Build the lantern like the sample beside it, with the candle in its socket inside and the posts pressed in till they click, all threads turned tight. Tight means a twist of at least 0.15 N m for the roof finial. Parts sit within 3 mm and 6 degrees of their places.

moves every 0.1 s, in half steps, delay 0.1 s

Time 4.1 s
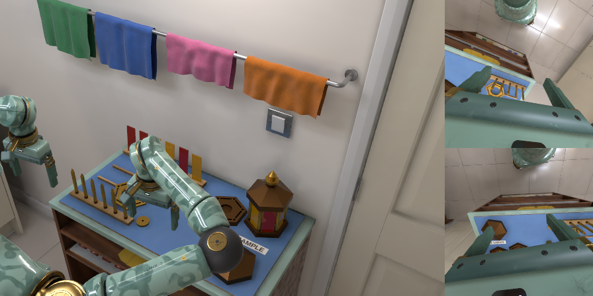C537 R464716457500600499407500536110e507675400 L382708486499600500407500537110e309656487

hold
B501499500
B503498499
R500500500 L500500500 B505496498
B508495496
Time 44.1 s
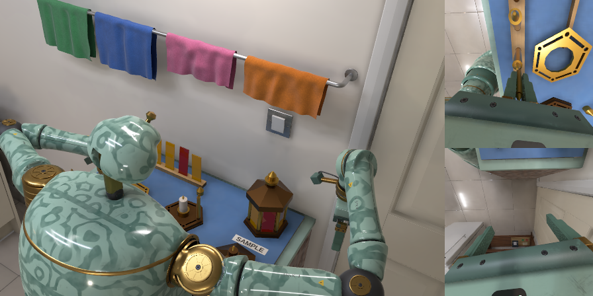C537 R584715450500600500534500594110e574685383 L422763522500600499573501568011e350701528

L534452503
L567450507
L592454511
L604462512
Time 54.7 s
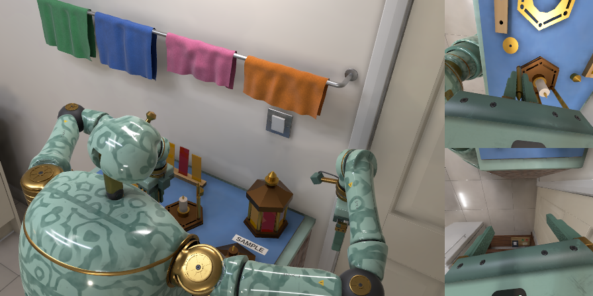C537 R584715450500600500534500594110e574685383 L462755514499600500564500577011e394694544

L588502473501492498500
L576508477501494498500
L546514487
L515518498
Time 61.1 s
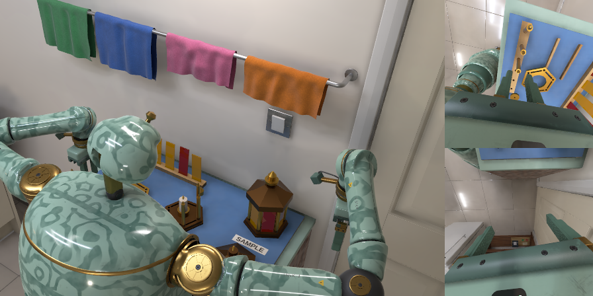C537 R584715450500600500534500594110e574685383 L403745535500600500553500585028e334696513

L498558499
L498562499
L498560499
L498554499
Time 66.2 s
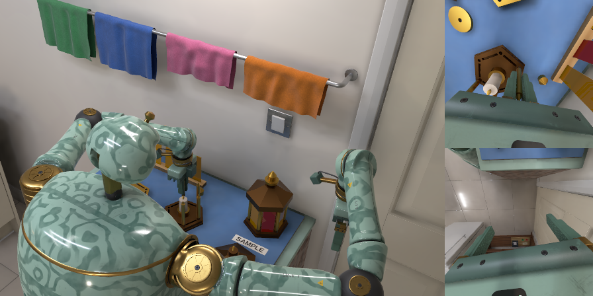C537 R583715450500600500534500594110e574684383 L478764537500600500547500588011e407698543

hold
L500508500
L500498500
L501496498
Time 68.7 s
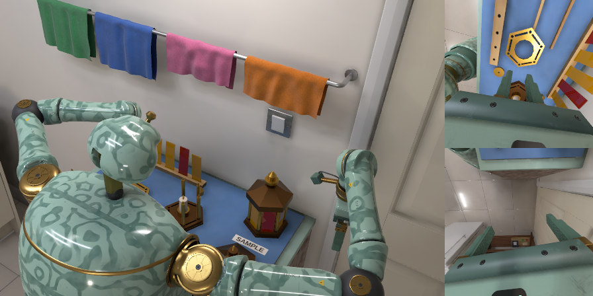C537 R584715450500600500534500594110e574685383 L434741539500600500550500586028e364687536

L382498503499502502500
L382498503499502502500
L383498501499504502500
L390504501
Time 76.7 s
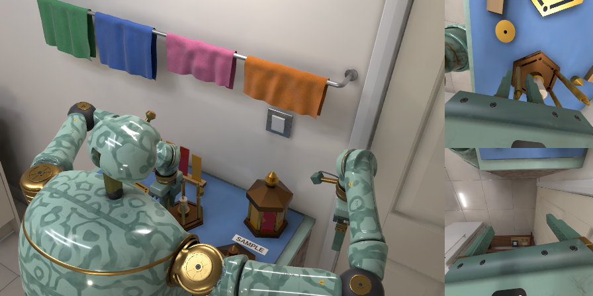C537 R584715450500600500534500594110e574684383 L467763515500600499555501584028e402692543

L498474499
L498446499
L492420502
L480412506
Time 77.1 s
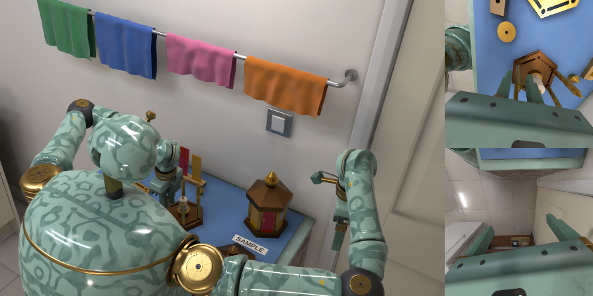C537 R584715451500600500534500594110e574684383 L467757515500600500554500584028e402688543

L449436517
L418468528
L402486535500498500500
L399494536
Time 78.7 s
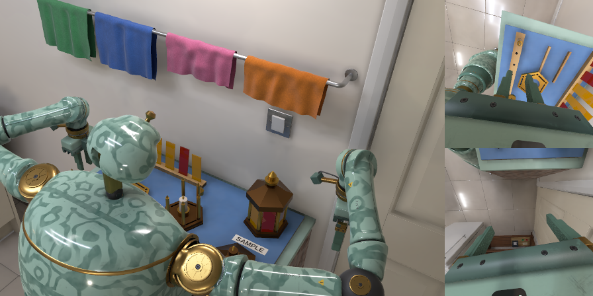C537 R584715450500600500534500594110e574684383 L395740542501600499553500585028e331696509

L450514518e487518473
L481518507e496510491
L497514501
L498510499
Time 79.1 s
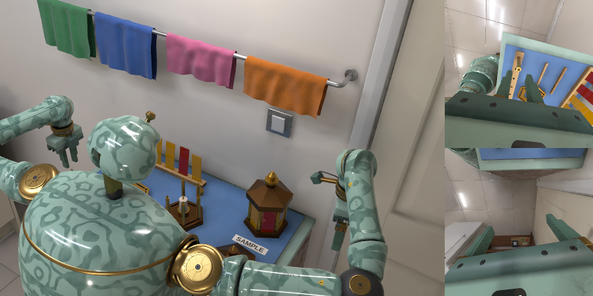C537 R584715450500600500534500594110e574684383 L384743546500600499553501585028e327700502

hold
L500502500
hold
hold
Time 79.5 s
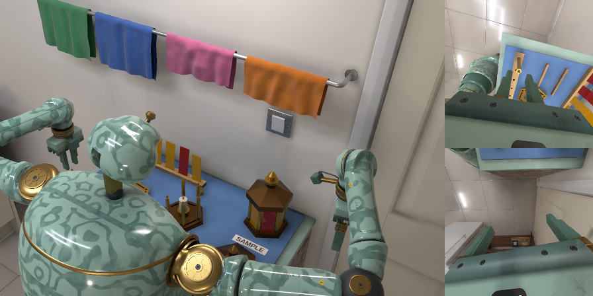C537 R584715450500600500534500594110e574684383 L384745546500600499553501585028e327700502

hold
L498520499
L500544500
L500558500
L500562500
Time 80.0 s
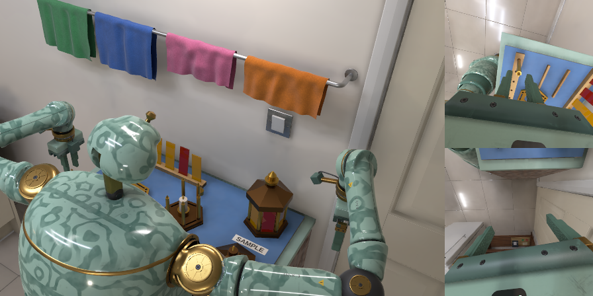C537 R584715450500600500534500594110e574684383 L384749546500600499553501585028e327700502

L498560499
L498552499
L498534499
L500514500
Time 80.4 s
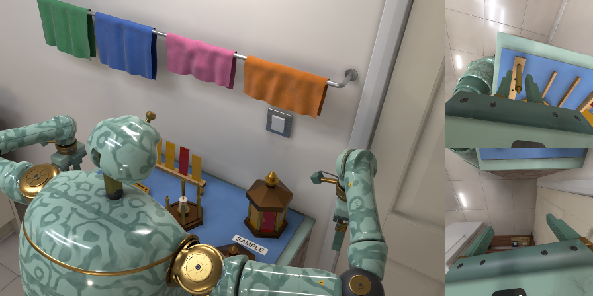C537 R584715450500600500534500594110e574684383 L384762546500600499553501585028e327701502

hold
L501500498
L501500498502500501472
hold
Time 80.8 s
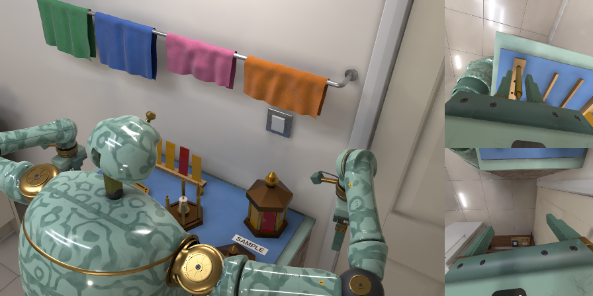C537 R584715450500600500534500594110e574684383 L384764546500600499553501585028e327701502

L498498499500500500500
hold
L500496500
L500482500
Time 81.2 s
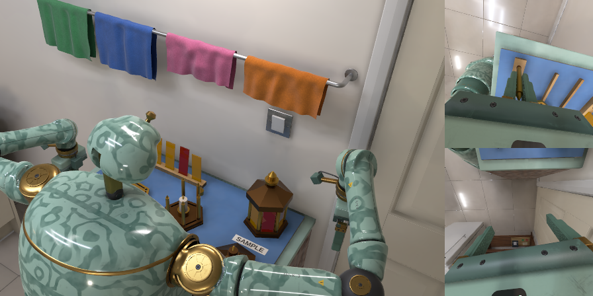C537 R584715450500600500534500594110e574684383 L384764546500600499553501585011e327701502

L506466499
L533460493
L563462486500502500500
L586472484
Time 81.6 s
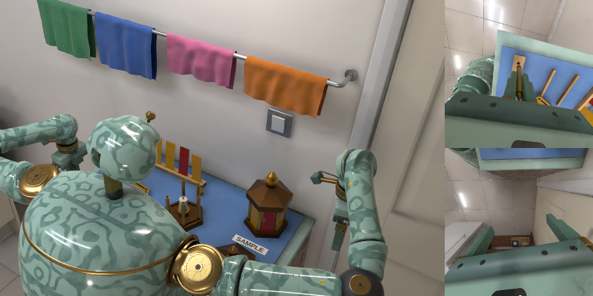C537 R584715450500600500534500594110e574684383 L386758546500600500553500585011e328700503

L597480481
L602486477498502499500e559470578
L602488477e569464574
L603490480501502498500e578462571
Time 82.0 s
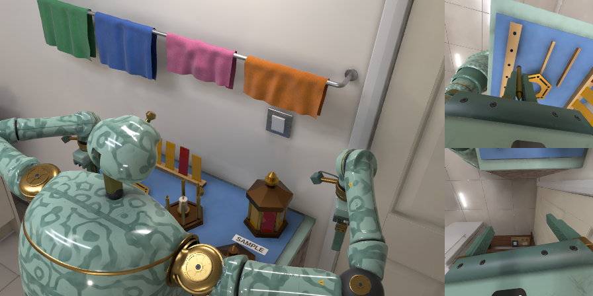C537 R584715450500600500534500594110e574684383 L406754542499600499554501584011e338695518

L603496480501502498500
L603500480
L604500478499502497500
L606500479
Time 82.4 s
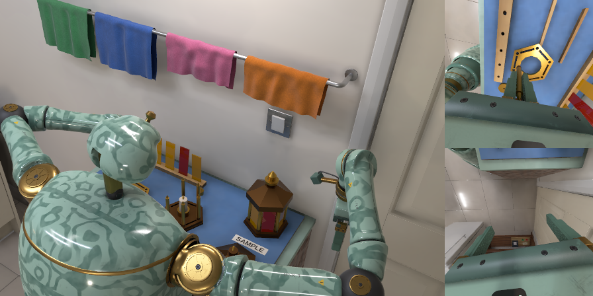C537 R584715450500600500534500594110e574684383 L428753537499600500555501583011e356687532

L604500481501502498500
L603504480500502500500
L603506480
L596510483501502498500
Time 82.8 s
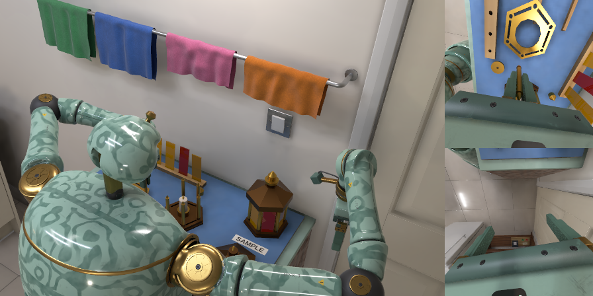C537 R584715450500600500534500594110e574684383 L450753532499600499556501583011e380684541

L581516485e584498506
L548518492
L517518499
L501514503
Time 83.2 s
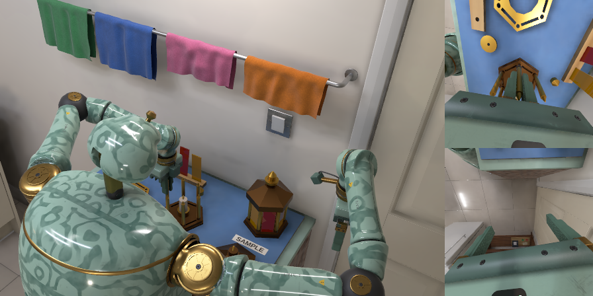C537 R584715450500600500534500594110e574684383 L466756529499600500557501582011e397684543

L499510502
hold
hold
hold
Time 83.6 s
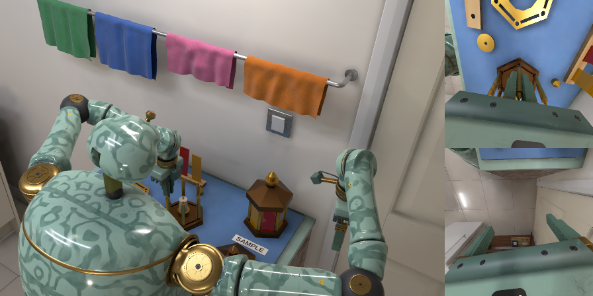C537 R584715450500600500534500594110e574684383 L467759529499600500557500582011e398685543

L497498501
hold
hold
hold
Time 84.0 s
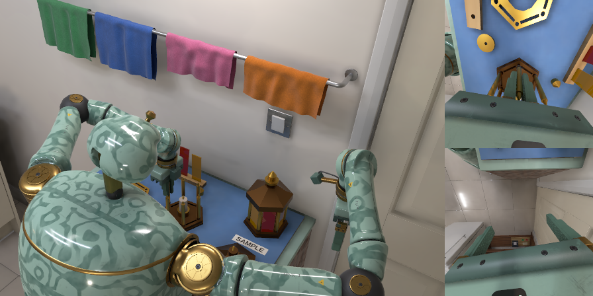C537 R584715450500600500534500594110e574684383 L467759529499600500557500582011e398685543

L500504500
L498510499
L499516497
L498518499
hold
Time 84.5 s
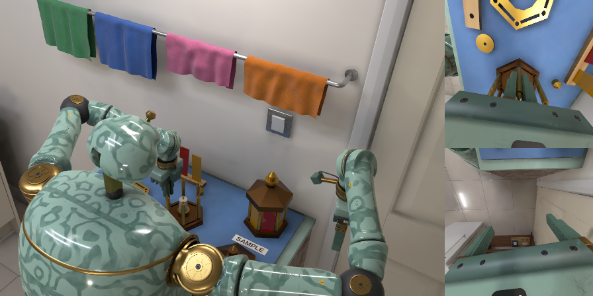C537 R584715450500600500534500594110e574684383 L467761529500600500557500582011e398686543

L500502500
L501500498500502500500
hold
L498498499
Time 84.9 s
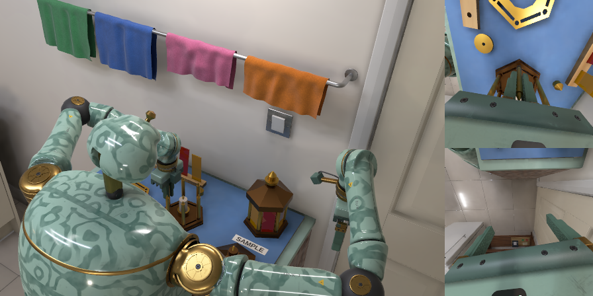C537 R584715450500600500534500594110e574684383 L467762529500600500558500582011e398687543

L498500499
L500514500
L500526500
L498522499
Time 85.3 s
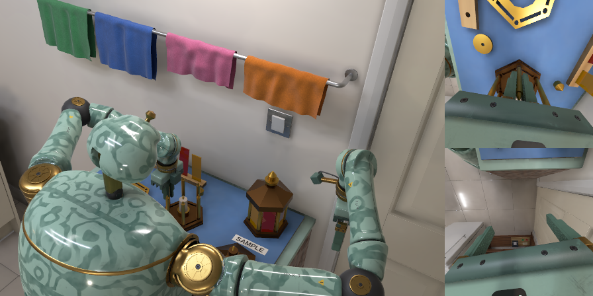C537 R584715450500600500534500594110e574684383 L467763529499600500558501581011e398688543

hold
hold
hold
L498508499
L498496499
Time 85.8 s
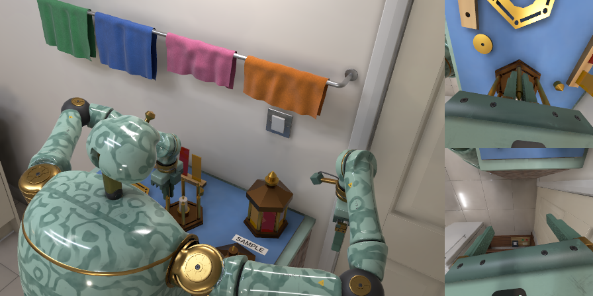C537 R584715450500600500534500594110e574684383 L467763529500600500558500582011e398688543

L498494499
hold
hold
hold
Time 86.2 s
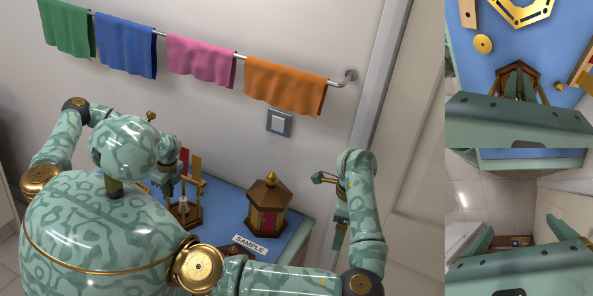C537 R584715451500600500534500594110e574684383 L467763529500600500558500581011e398688543

L500494500500500500517
hold
hold
hold
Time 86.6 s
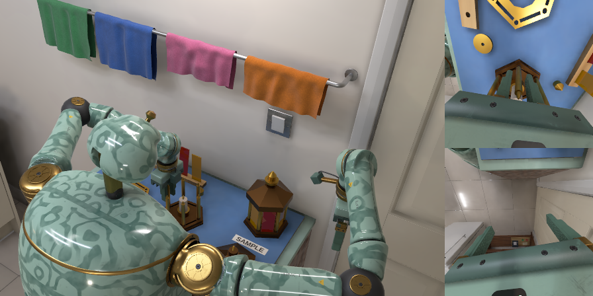C537 R584715450500600500534500594110e574684383 L467763529500600500558500582028e398688543

L498496499
L499472497
L498444499
L497418501
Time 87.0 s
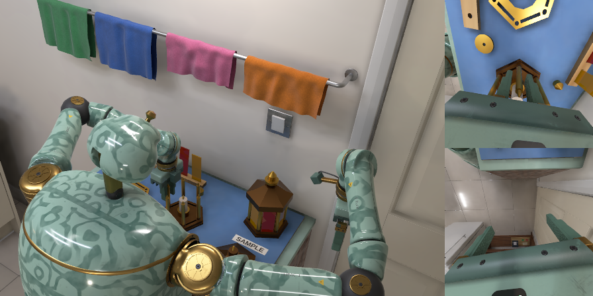C537 R584715451500600500534500594110e574684383 L467761529500600500558501581028e398686543

L491412506500500500507
L468454527503498502500
L442508551507498504506
L427542563508500505500
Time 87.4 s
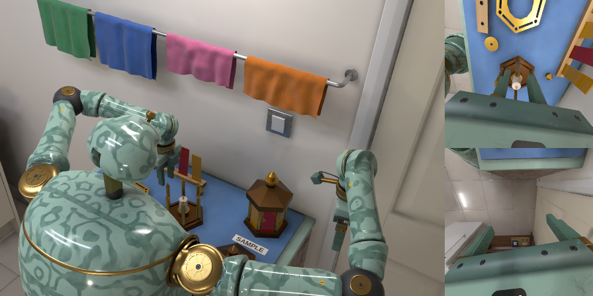C537 R584715450500600500534500594110e574684383 L464746532500600501557500582035e393678542

L427552563510500504506
L428552561510498504500
L429552559510498504505
L435554558508498503500
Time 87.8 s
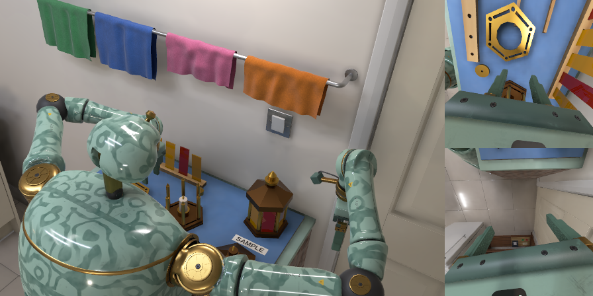C537 R584715450500600500534500594110e574684383 L449756545497600507557496582047e379685541

L445552550507500504500
L466540528505500503500
L487526509
L500514500
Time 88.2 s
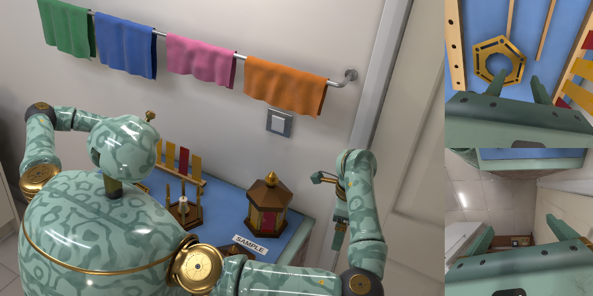C537 R584715451500600500534500594110e574684383 L438766555494599511557494582052e371692539

L501508498
hold
hold
hold
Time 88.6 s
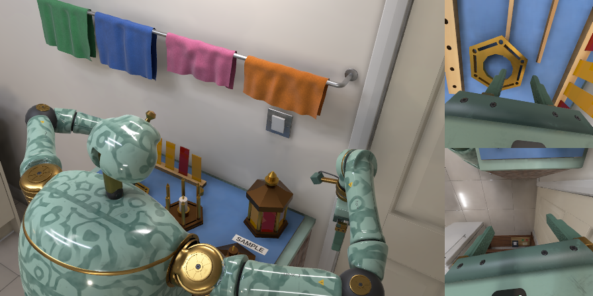C537 R584715450500600500534500594110e574684383 L437769555494599512557494582052e371693540

L502512497
L503526495
L502534497500498500500
L500532500
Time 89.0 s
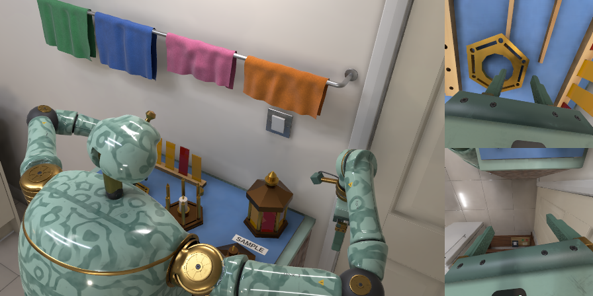C537 R584715450500600500534500594110e574684383 L438772554494599512557494582052e372694540

L499522502
L497510501
L498502499
hold
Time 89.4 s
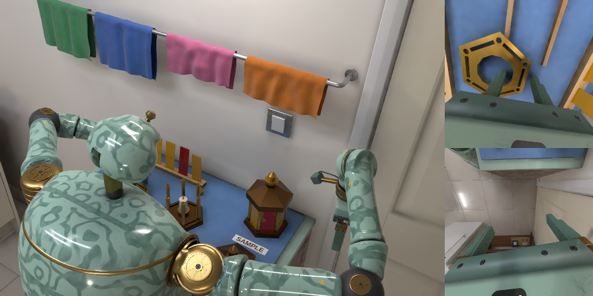C537 R584715450500600500534500594110e574684383 L438776555494599512556493583052e373697540

L500500500500500500466
hold
hold
hold
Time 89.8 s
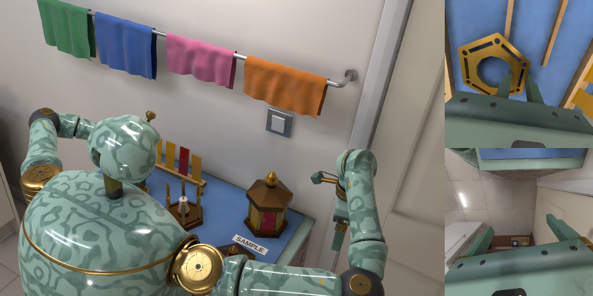C537 R584715450500600500534500594110e574684383 L438776555494599512556494583028e373697540

L499498497
L499488497
L501472498
L516442494498500499500
L531414484498498499500e517452504
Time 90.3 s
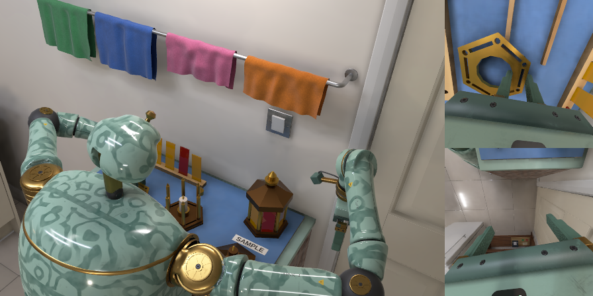C537 R584715451500600500534500594110e574684383 L438774554495599512556493583028e372696540

L544400478497496498500e528438504
L552400474496496500500
L557400474494496498500
L560406472495496497500
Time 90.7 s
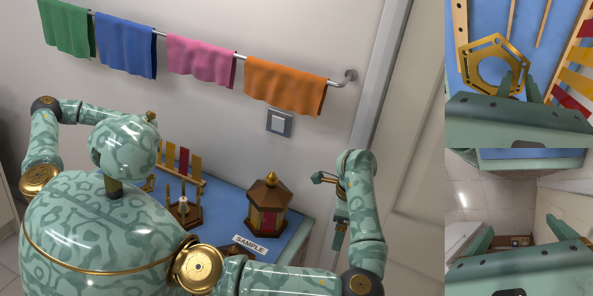C537 R584715450500600500534500594110e574684383 L446755551496599510554494584028e378685541

L574432466495494497500
L589462457495494497500
L601484453493492496500
L604496452493492496500
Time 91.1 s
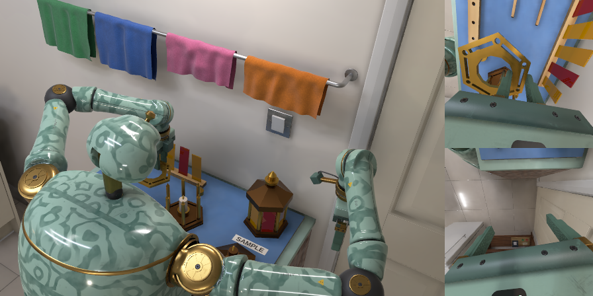C537 R584715450500600500534500594110e574684383 L462741544497600506551496586028e391675541

L598506453493492496500
L585512459493494496500
L551516476
L517518492
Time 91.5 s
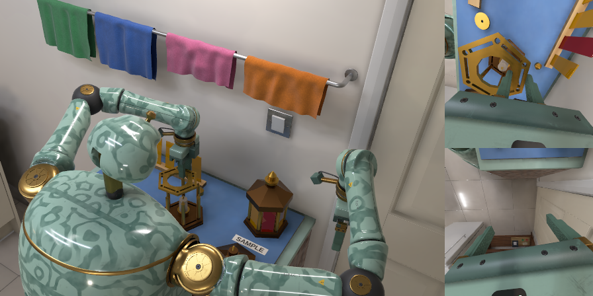C537 R584715450500600500534500594110e574684383 L482741534499600501545500589028e411675539

L500516500
L497510501
hold
hold
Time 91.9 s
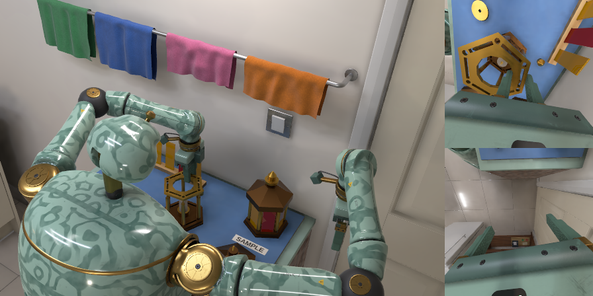C537 R584715451500600500534500594110e574684383 L485745533500600500545500589028e413677539

hold
hold
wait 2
L499506502
L499514502498502499500
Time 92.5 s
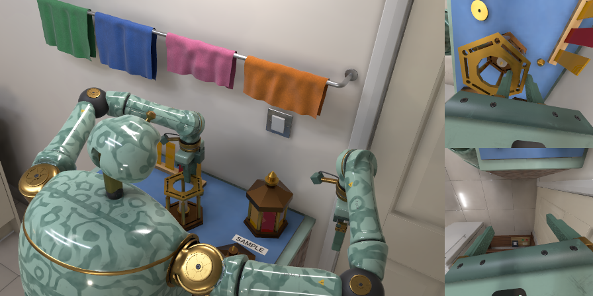C537 R584715450500600500534500594110e574684383 L485745533500600501545500589028e413677539

L498518499
L498516499500502500500
L498516499
L499514497
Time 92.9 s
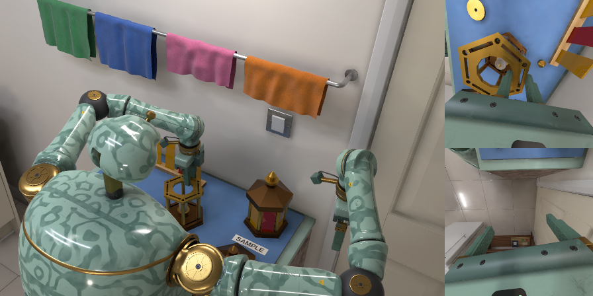C537 R584715450500600500534500594110e574684383 L485749533500600500547500588028e413680540

L500508500
L500502500
hold
hold
L498500499500500500517
